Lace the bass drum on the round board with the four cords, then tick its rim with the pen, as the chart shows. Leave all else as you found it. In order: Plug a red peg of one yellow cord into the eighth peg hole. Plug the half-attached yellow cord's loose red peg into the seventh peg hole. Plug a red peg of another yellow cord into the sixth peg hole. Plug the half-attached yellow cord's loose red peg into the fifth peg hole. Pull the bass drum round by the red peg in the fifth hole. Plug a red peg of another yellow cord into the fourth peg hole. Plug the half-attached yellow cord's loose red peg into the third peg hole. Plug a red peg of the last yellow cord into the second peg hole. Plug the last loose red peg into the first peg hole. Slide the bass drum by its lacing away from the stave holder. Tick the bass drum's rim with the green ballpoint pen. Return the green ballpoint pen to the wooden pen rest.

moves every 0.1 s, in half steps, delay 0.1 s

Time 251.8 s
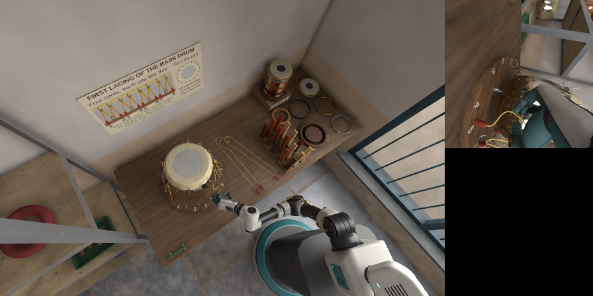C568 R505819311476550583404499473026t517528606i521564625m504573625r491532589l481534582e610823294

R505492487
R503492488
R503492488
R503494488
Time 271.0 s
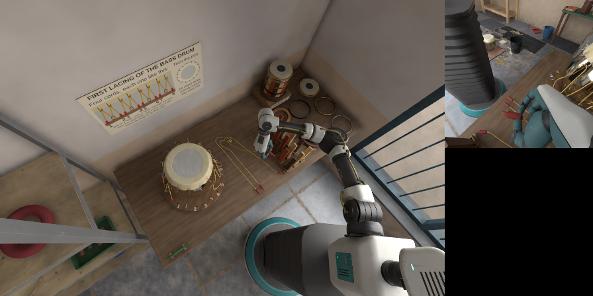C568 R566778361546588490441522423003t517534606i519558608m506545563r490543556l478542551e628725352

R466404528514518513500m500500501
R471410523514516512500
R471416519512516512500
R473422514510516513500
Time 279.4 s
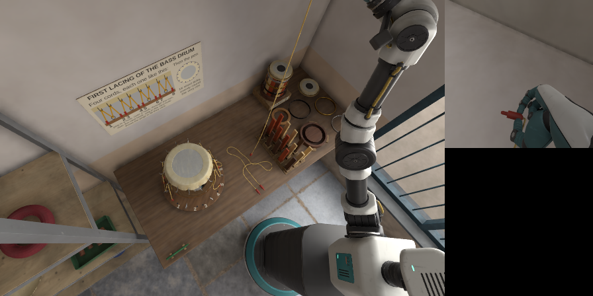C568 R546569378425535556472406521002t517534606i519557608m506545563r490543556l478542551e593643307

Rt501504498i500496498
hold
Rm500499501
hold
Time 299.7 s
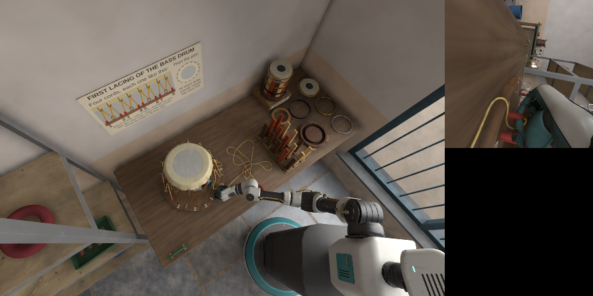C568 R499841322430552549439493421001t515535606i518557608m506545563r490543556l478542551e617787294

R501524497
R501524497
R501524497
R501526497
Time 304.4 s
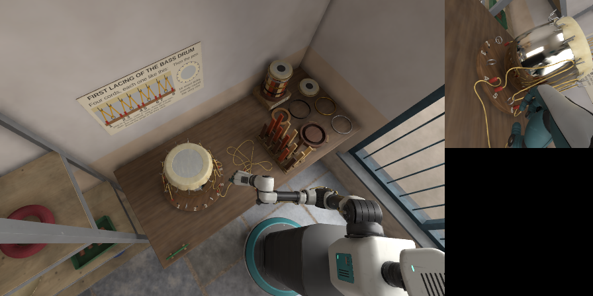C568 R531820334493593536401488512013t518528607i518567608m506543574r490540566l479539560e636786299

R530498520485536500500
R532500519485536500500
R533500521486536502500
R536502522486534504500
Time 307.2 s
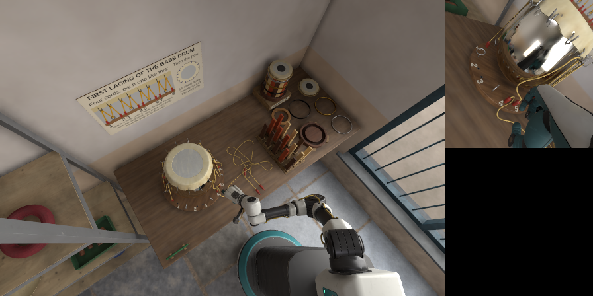C568 R514822302499599513421492560013t518528607i518567608m506543574r490540566l479539560e616778286

hold
hold
hold
hold
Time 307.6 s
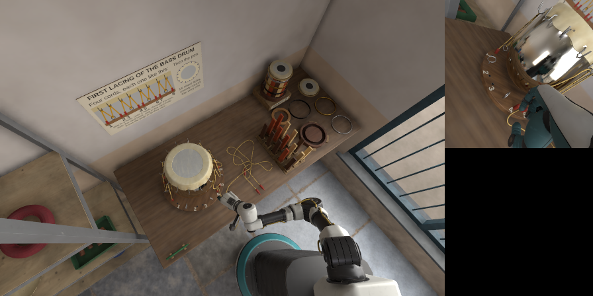C568 R513822301499599512420492559013t518528607i518567608m506543574r490540566l479539560e614778284

hold
hold
hold
hold
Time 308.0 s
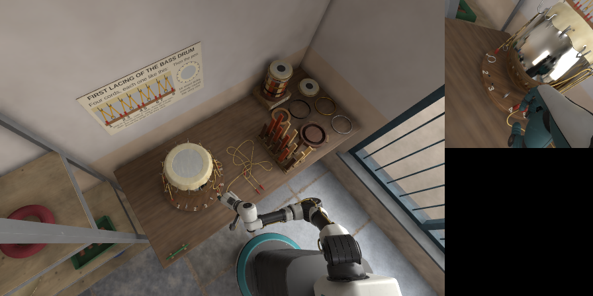C568 R512822300499599512420492559013t518528607i518567608m506543574r490540566l479539560e614779283

hold
R506500504498508501500
R512504508498516501500
R518510516496526502500
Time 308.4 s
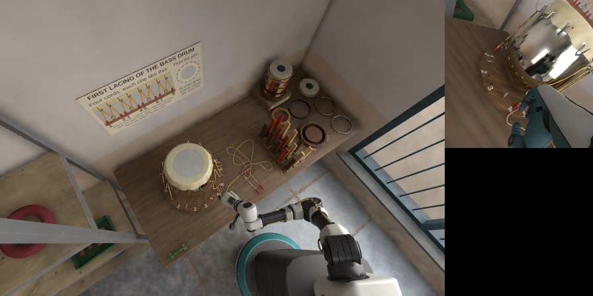C568 R514823301499599511423492564013t518528607i518567608m506543574r490540566l479539560e614778283

R524514525496532502500
R524514531494536502500
R521514534494538502500
R518512536496538502500
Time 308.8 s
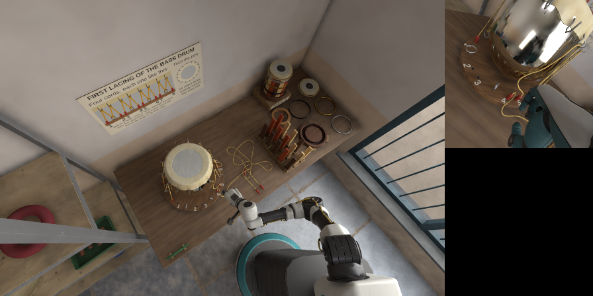C568 R518826307499600507441494580013t518528607i518567608m506543574r490540566l479539560e614777285

R515512535496538502500
R514508533497538503500
R514506533499538503500
R516506532499538503500
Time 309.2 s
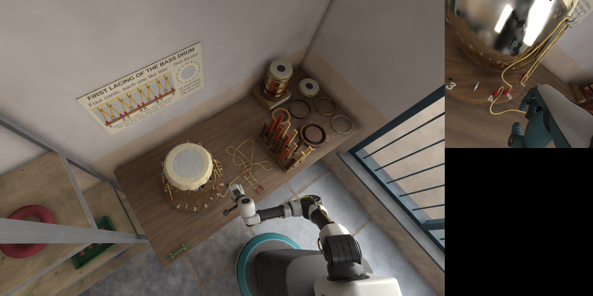C568 R522828315499600505465495593013t518528607i518567608m506543574r490540566l479539560e612777286

R517504530499538503500
R517502530500538504500
R519502529502536506500
R521504528503536507500
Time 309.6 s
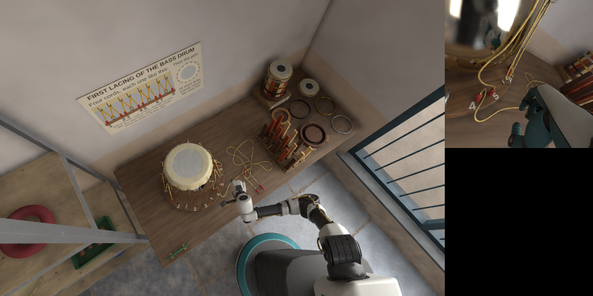C568 R525830321497600505491495599013t518528607i518567608m506543574r490540566l479539560e610776288

R520506526504536509500
R519506529503536512500
R519506529504536514500
R520506531506536513500
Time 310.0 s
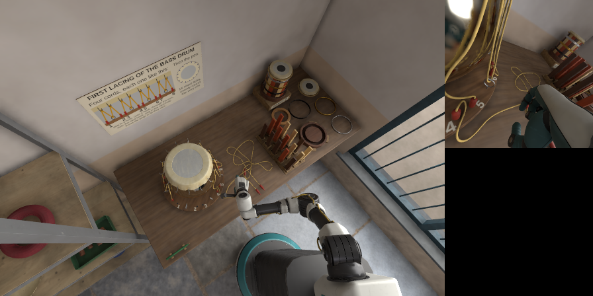C568 R529832327490599509517493598013t518528607i518567608m506543574r490540566l479539560e609775289

R520508531506534513500
R518506531506534513500
R520504531506536513500
R519502529506536513500
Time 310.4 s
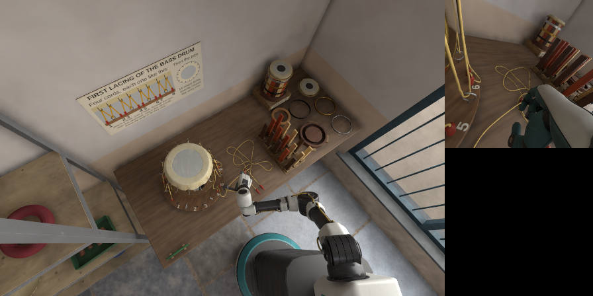C568 R533833334484597516542492591013t518528607i518567608m506543574r490540566l479539560e609775290

R519502529506536513500
R518500527507536510500
R517498525507536510500
R517496525505536511500
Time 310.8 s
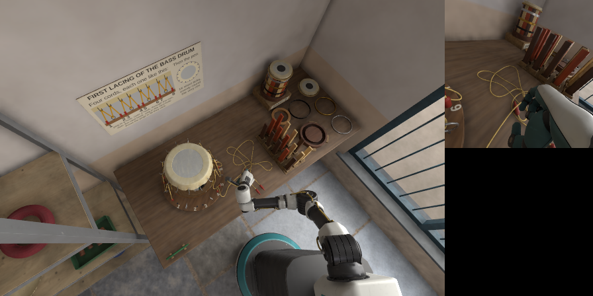C568 R537834341481595524564493577013t518528607i518567608m506543574r490540566l479539560e606774291

R517496525505536511500
R517496523505536511500
R517498523507536510500
R517500523507534510500
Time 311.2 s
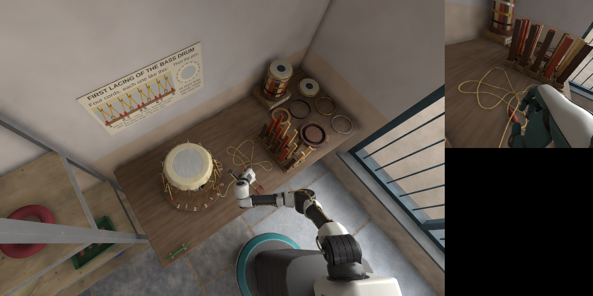C568 R540834347481593532582497558013t518528607i518567608m506543574r490540566l479539560e603773293

R516506521504530509500
R512522517503522507500
R506540508502512504500
R502544499
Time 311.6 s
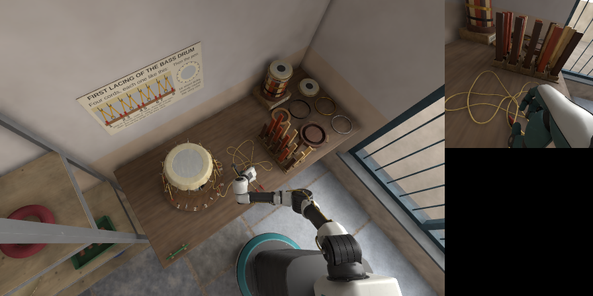C568 R543839351482591538590500543013t518528607i518567608m506543574r490540566l479539560e599774291

R499532498
R501516497
R501504497
hold
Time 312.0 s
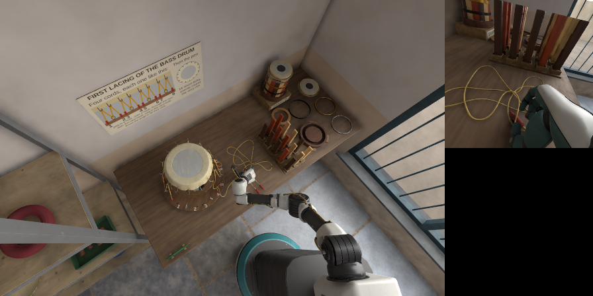C568 R542844350482591538590500543013t518528607i518567608m506543574r490540566l479539560e597776288

hold
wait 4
R499494498
hold
hold
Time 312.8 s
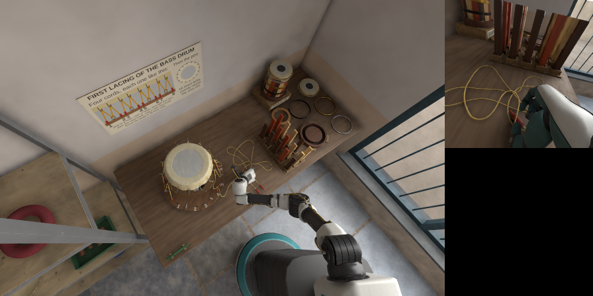C568 R542843350482591538590500543013t518528607i518567608m506543574r490540566l479539560e597776288

hold
R501500497
R503504497
R505508496502498499500
R505508496
R505508496500496500500
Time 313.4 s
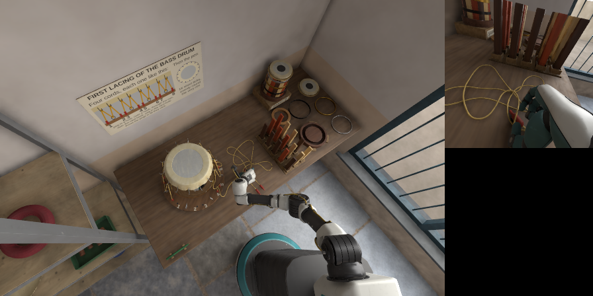C568 R543845350482591538590500544013t518528607i518567608m506543574r490540566l479539560e597777287

R504506494
R504508494
R502508495501498502500
R503508497
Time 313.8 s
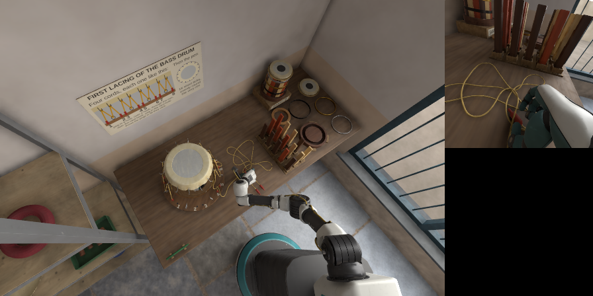C568 R544847350481591537589500545013t518528607i518567608m506543574r490540566l479539560e598777286

R503508497502498499500
R501508497
R499508498
R499508498
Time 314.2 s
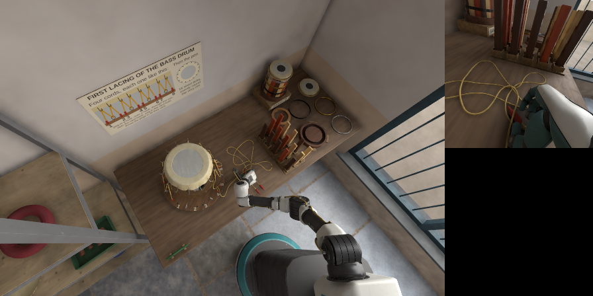C568 R544850349480590538588500547013t518528607i518567608m506543574r490540566l479539560e598778285

R501510497
R501508497
R499506498
R499504498
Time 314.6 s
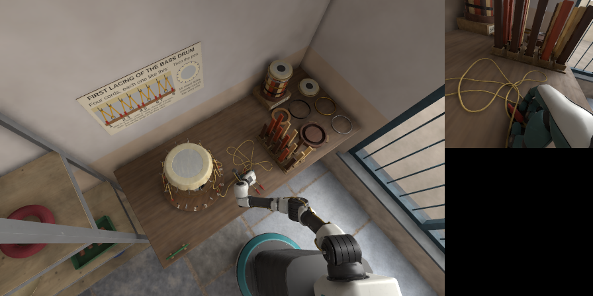C568 R544852349480590538589500547013t518528607i518567608m506543574r490540566l479539560e596779284

R499502498
hold
Rt499499500i499500500
hold
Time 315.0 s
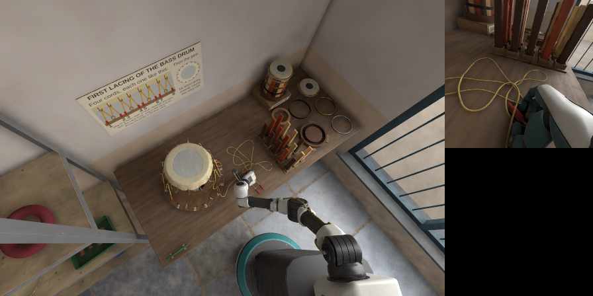C568 R544852349480590538588500547013t517528606i517567607m507543574r490540566l479539560e596779283

Rt499498501
R501502497t500504501i500495500
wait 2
Rt500503500i501495500
Ri501495500
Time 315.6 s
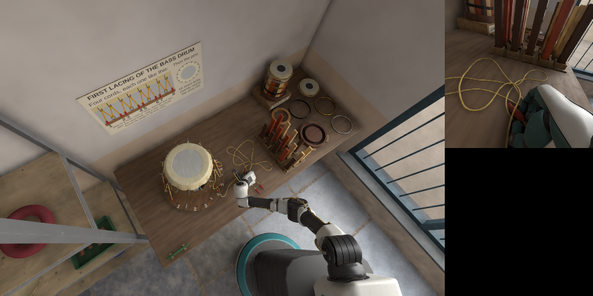C568 R544852349480590538588500547008t518531606i518563608m507543574r490540566l479539560e596779283

hold
Rt499501500i500495500
Rt499502499i500497499m500500499r500500499l500500499
Rt500506497i501494497m500500497r500500497l500500498
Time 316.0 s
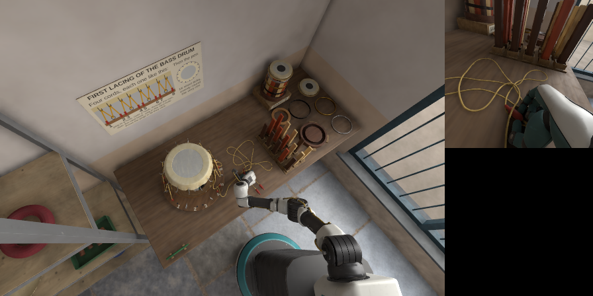C568 R544852349480590538588500547005t518531606i518559608m507543574r490540566l479539560e596779283

Rt501510496i502491495l501500497
Rm500500497r500500497
Rm500500497r500500497l501501497
Rm500500497r500500497
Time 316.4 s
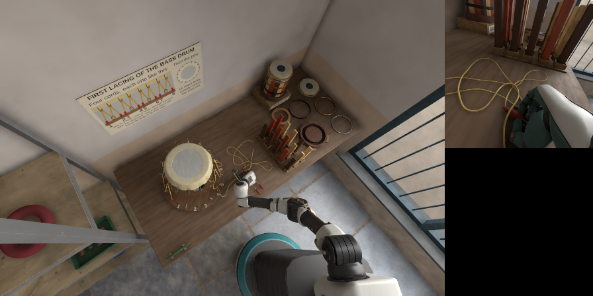C568 R544853349480590538588500547002t518534605i519557607m507544571r490540563l479539557e596779283

Rt500509496i501491496m500500497r500500497l500500498
Rm500500497r500500497l500500498
hold
Rm500500497r500501498l500501498
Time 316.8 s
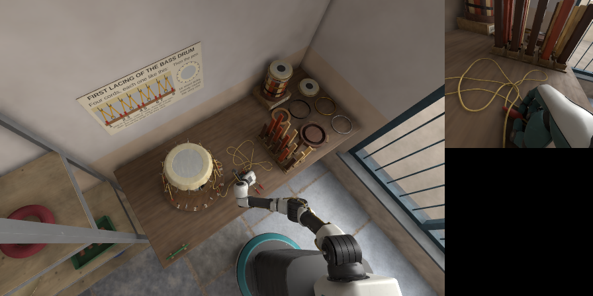C568 R544853349480590538588500547002t518534605i518558607m507544567r490540559l479540554e596779283

hold
Rm500500497r499501498l500501498
R501498497
R501494497
R501490497498500501500m500501499r500502499l500501499
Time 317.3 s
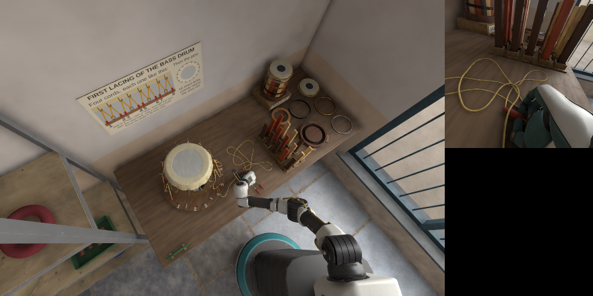C568 R544852349480590538588500547002t517534606i518558607m507544563r490541557l478541551e596779284

R501484497497500499500t501507497i501492496
R502480495492500497500t501504499i501494498
R503482492488500492500i501495498
R505486491483500492500
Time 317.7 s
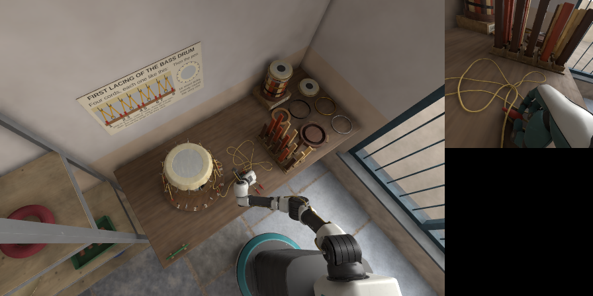C568 R545850348483593533588500547003t517534606i518558608m507545563r490543556l478542551e597777286

R502488490481500491500m500500501l500500501
R504488489480500489500
R504486489482500488500
R504486489480500489500
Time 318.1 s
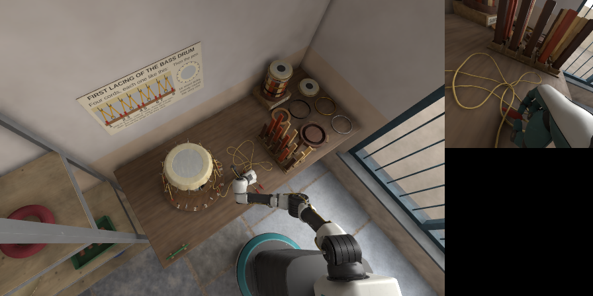C568 R546848346489597521588500547003t517534607i518558608m507545564r490543556l478542551e596775289

R504486489481500491500
R505480487480500489500
R509472481477500488500
R511462476475500487500
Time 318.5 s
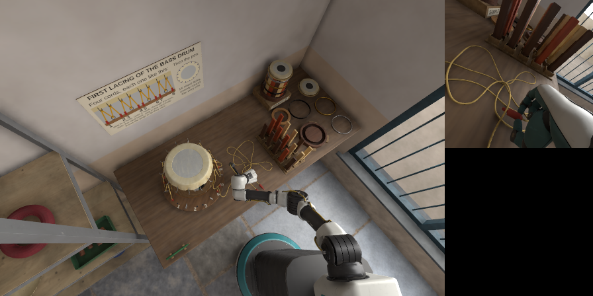C568 R547845343497600506588500547003t517534607i518558608m507545564r490543556l478542551e595773292

R515458474475500487500
R512462477477500488500t501506497i501494497
R510472483483500490500t501507496i501493496m500500499l501500500
R504484489t501506497i501494497
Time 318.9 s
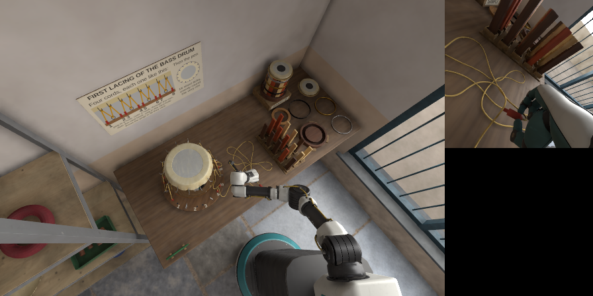C568 R550838338505599491588500547003t517534606i518558608m507545563r490543556l478542551e596769297

R502492495t501504498i501495498
hold
Rm500500501
hold
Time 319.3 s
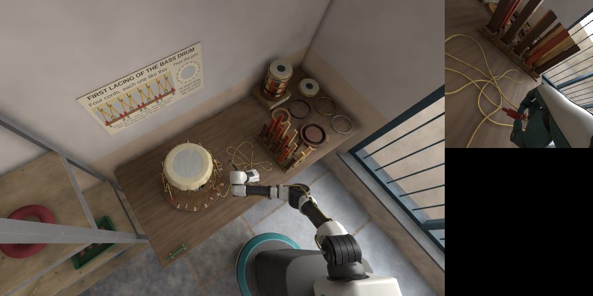C568 R550838338506599490588500547003t518534606i518558608m507545563r490543556l478542551e596768297

hold
hold
hold
hold
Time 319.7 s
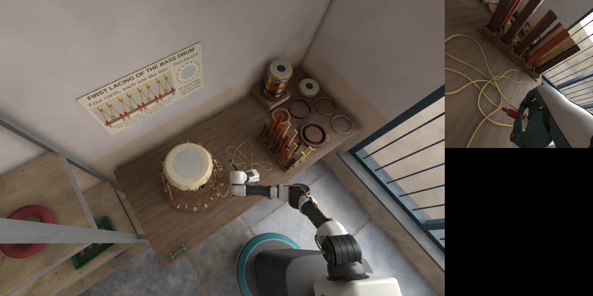C568 R550838338506599490588500547003t518534606i518558608m507545564r490543556l478542551e596768297

hold
hold
R497494499503494501500
R493490499504486505500
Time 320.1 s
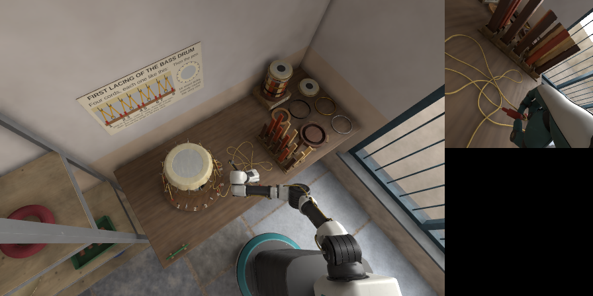C568 R550837338505599490588500548003t518534606i518558608m507545564r490543556l478542551e596768297

R488488498508474508500
R483486496510466509500
R483490490509464507500
R483494481509462507500
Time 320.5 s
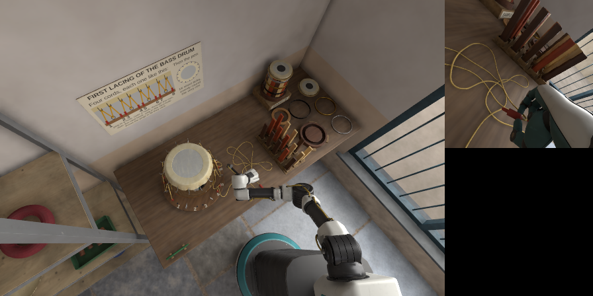C568 R547836338502600497576501565003t518534606i518558608m507545564r490543556l478542551e602768298

R483498475511462504500
R481500471510462502500
R477496471509462500500
R473492468511462500500
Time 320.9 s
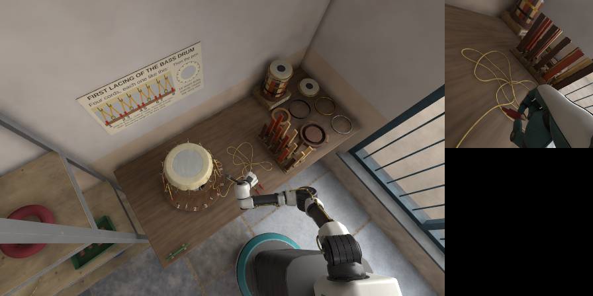C568 R543836333500600503555497583003t518534606i518558608m507545564r490543556l478542551e607772293

R469488468513462499500
R465484469513464499500
R465480469513462499500
R466478467513462499500t500504499i501494497
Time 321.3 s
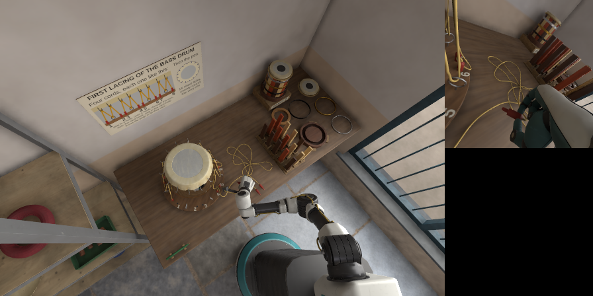C568 R536833327499599512531489594003t518534606i518558608m507545564r490543556l478542551e608777286

R471480463513462499500
R470482461513464499500
R472482460513464499500t500505498m500500499
R472480460513464499500t501504498i501495497
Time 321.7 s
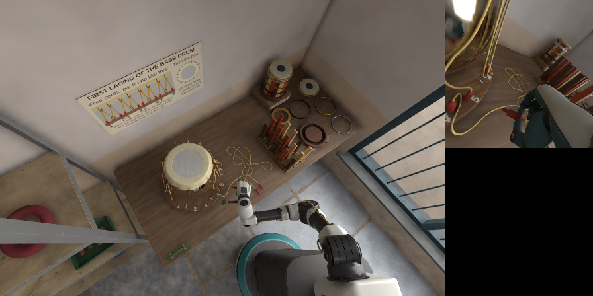C568 R530829320496598520506480598003t517533607i518557608m507545564r490543556l478542551e611781279

R474478461515462500500t501505498
R473478462515464500500
R474478461515464500500
R474476461515464500500
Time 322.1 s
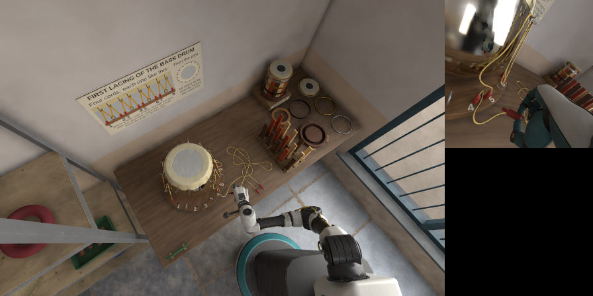C568 R524825313490595528480470593003t517533607i518557608m507545563r490543556l478542551e614784273

R475472463513466499500
R471462469513470499500
R467440488509480500500
R462418508504490500500m500500501
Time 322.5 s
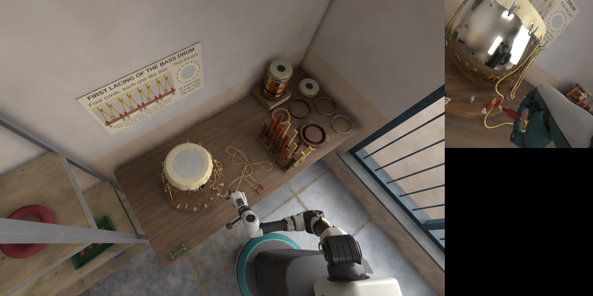C568 R519818307485593534462463585003t517533607i518557608m507545563r490543556l478542551e616784271

R457400521
R456396525
R462394523
R469390518500500500500
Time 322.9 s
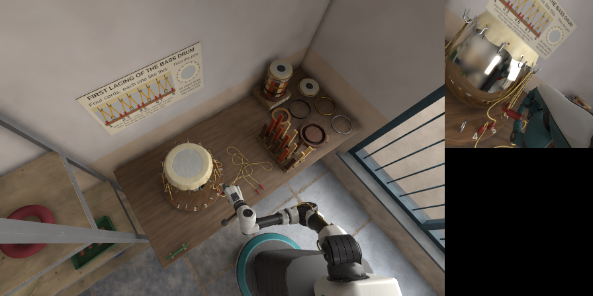C568 R510797312484593534460463584003t517533607i518557608m507545564r490543556l478542551e606780282

R475384513
R482386508
R482392508
R477406512
